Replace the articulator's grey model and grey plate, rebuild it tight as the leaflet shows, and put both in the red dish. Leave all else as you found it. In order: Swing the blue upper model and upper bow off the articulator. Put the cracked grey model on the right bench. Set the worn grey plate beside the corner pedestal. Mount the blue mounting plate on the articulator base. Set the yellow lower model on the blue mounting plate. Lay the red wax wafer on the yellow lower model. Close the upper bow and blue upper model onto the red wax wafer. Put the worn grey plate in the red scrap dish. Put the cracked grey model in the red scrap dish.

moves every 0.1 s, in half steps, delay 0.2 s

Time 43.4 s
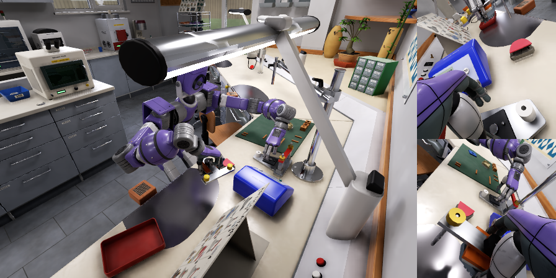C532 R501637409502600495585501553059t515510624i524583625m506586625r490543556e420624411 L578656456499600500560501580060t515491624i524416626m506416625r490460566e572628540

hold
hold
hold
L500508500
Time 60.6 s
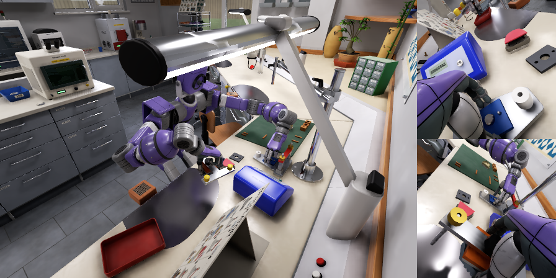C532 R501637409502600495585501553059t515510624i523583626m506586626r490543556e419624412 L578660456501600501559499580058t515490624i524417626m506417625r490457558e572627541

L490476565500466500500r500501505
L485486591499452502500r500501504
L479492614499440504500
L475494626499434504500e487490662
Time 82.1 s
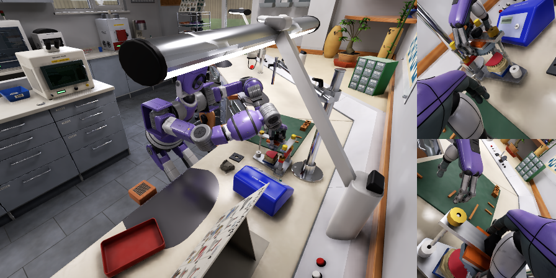C532 R582639454511599492565499576059t515510624i524583626m506586626r490543556e495618436 L574647502500600500453500588076t515499625i524408626m506408626r490460566e566611598

hold
R498498499
hold
hold
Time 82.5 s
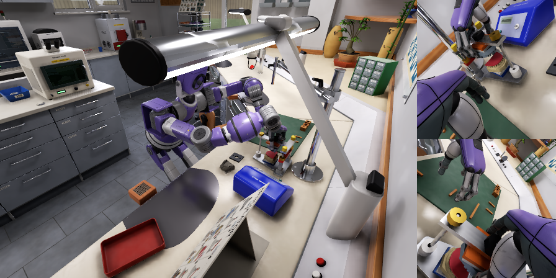C532 R582640455512599492565499576059t515510624i524583626m506586626r490543556e494618435 L574647502500600500453500588076t515499625i524408626m506408626r490460566e566611598

R497498501
hold
hold
hold
R500500500502500501500
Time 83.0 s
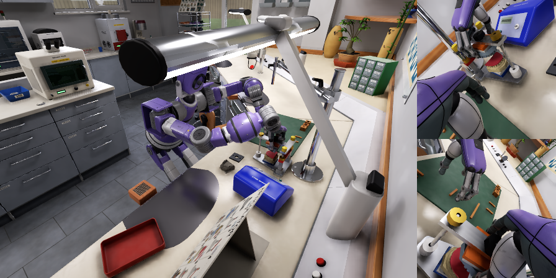C532 R581640454512599492565499576059t515510624i524583626m506586626r490543556e494619435 L574647502500600500453500588076t515499625i524408626m506408626r490460566e566611598

R501502498
R501506498502498504500
R500506500
R500506500
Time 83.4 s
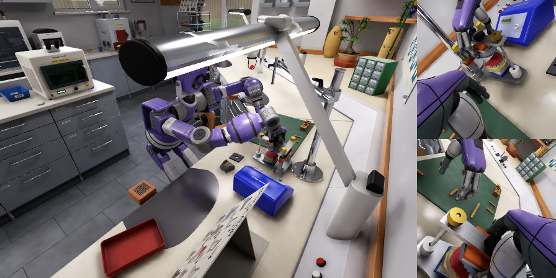C532 R581641454510599493565499576059t515510624i524583626m506586626r490543556e495619436 L574647502500600500453500588076t515499625i524408626m506408626r490460566e566611598

R500506500
R500508500
R499510502
R499512502
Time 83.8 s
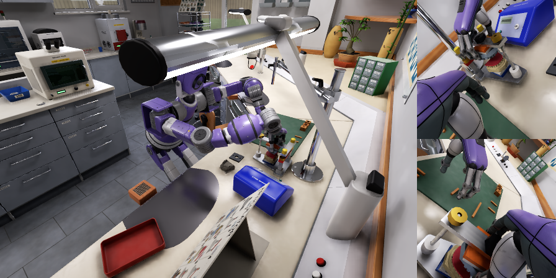C532 R581643454510599493564499577059t515510624i524583626m506586626r490543556e495620436 L574647502500600500453500588076t515499625i524408626m506408626r490460566e566611598

R499510502
R500498500
R500492500
hold
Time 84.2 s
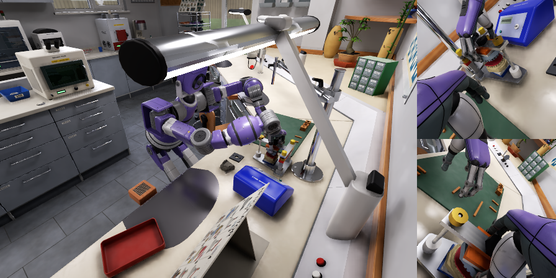C532 R581645454510599493564499577059t515510624i524583626m506586626r490543556e495621436 L574647502500600500453500588076t515499625i524408626m506408626r490460566e566611598

hold
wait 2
R497496501
R497490501
R498484499
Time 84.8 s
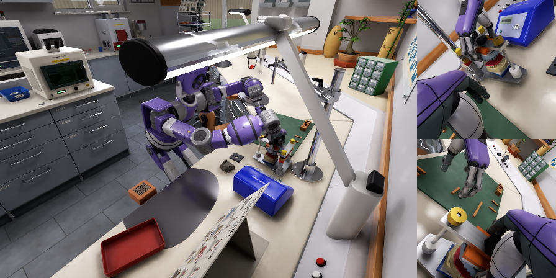C532 R581644454510599493564499577059t515510624i524583626m506586626r490543556e495621435 L574647502500600500453500588076t515499625i524408626m506408626r490460566e566611598

R500480500
R499482502
R499486502
hold
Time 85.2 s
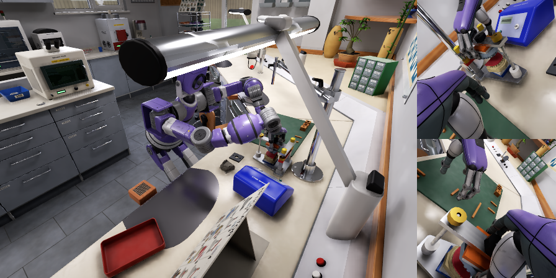C532 R581641454510599493564499576059t515510624i524583626m506586626r490543556e495619436 L574647502500600500453500588076t515499625i524408626m506408626r490460566e566611598

hold
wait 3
R501498503
hold
R502496501
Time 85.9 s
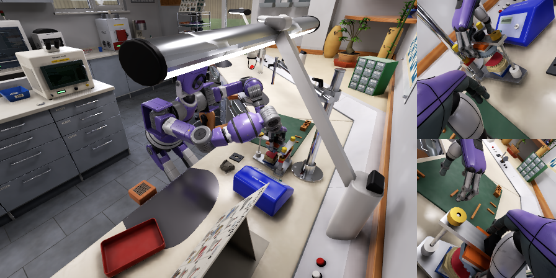C532 R581640454510599493564499577059t515510624i524583626m506586626r490543556e495619436 L574647502500600500453500588076t515499625i524408626m506408626r490460566e566611598

hold
hold
hold
R500502500
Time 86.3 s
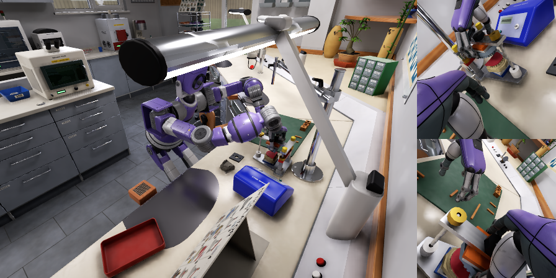C532 R581640455510599493564499577059t515510624i524583626m506586626r490543556e495618436 L574647502500600500453500588076t515499625i524408626m506408626r490460566e566611598

R500506500499500497500
R500508500
R500506500
R500506500
R500506500
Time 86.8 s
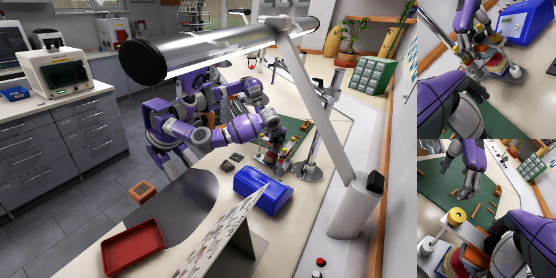C532 R582642454511599493564498577059t515510624i524583626m506586626r490543556e495620436 L574647502500600500453500588076t515499625i524408626m506408626r490460566e566611598

R498508499
R498510499
R500510500
R499506502
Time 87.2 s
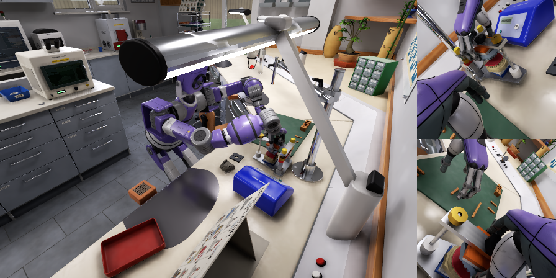C532 R581644454511599493564498577059t515510624i524583626m506586626r490543556e494621435 L574647502500600500453500588076t515499625i524408626m506408626r490460566e566611598

R498506503
R499506502
R500508500
R500508500
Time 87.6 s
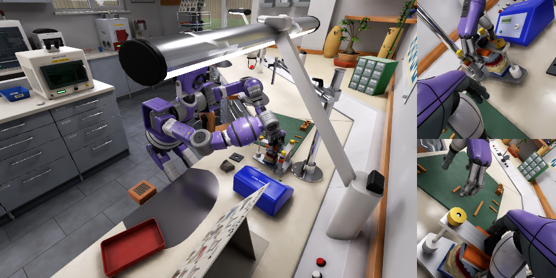C532 R581646455511599493564498577059t515510624i524583626m506586626r490543556e494623435 L574647502500600500453500588076t515499625i524408626m506408626r490460566e566611598

R500508500
R500506500
hold
R500498500
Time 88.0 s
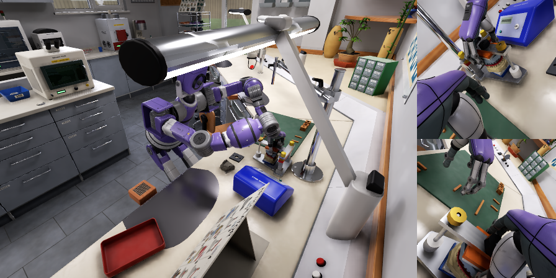C532 R581648455511599493564498577059t515510624i524583626m506586626r490543556e494624435 L574647502500600500453500588076t515499625i524408626m506408626r490460566e566611598

hold
R500498500
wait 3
Rt501525496i498486498m501487498
Rt500506500i499497500m500497500
R500496500t500499500i500501500m500501500
R500494500t500499500i500502500m500501500
R498484499t500499500i500502500m500502500
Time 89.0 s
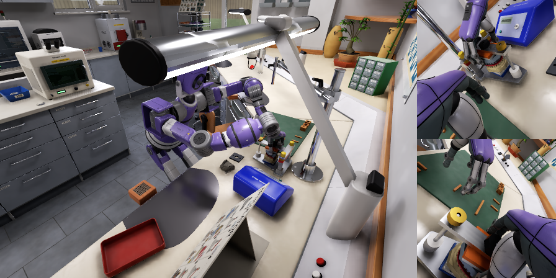C532 R581647455511599493564499577062t515508624i524584626m506587626r490543556e494624435 L574647502500600500453500588076t515499625i524408626m506408626r490460566e566611598

R498470499t500499500i500502500m500502500
R500450500t500510500i499497500m501495499r500497509
R498436503t501522498i499491499m500489498r500497507
R485434512t502534493i499484498m500483496r500499503
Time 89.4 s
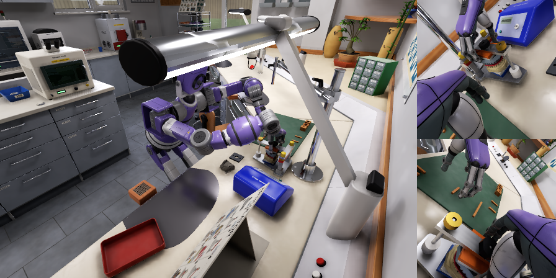C532 R581641454511599493564498577063t515509624i524586626m506588626r490542558e495620436 L574647502500600500453500588076t515499625i524408626m506408626r490460566e566611598

R467442524t500496500i500501500m500499500r500500504
R441466537500498500500t499482502i501508500m500506501
R420492550e455522453
R405524547502496504500r500500501e444540448
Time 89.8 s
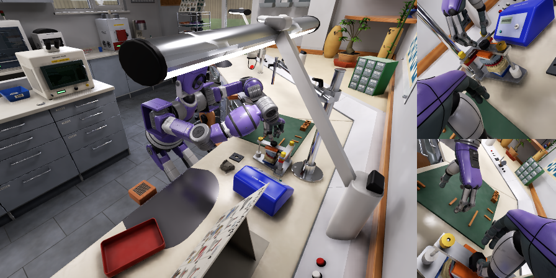C532 R575630459512599493564498577046t516520624i523581625m506581625r490540565e492616433 L574647502500600500453500588076t515499625i524408626m506408626r490460566e566611598

R397548539504496508500i500501500e438548449
R399570524507496512500
R407584509508498513500
R418586500508498513500
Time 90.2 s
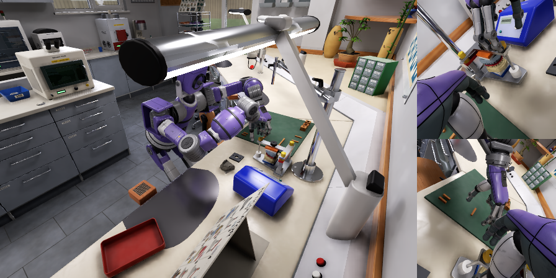C532 R554638468508600494562499578060t515510624i524585625m506584625r490540566e479626423 L574647502500600500453500588076t515499625i524408626m506408626r490460566e566611598

R431580499507498512500
R450574500506498509500
R469568499
R486552500
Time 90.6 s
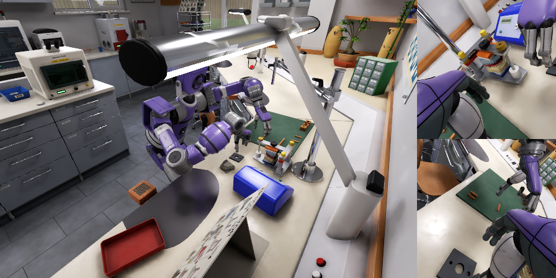C532 R539655468501600499562500579060t515509624i524585625m506584625r490540566e467638418 L574647502500600500453500588076t515499625i524408626m506408626r490460566e566611598

R496536499501498503500
R500518500
R500508500
hold
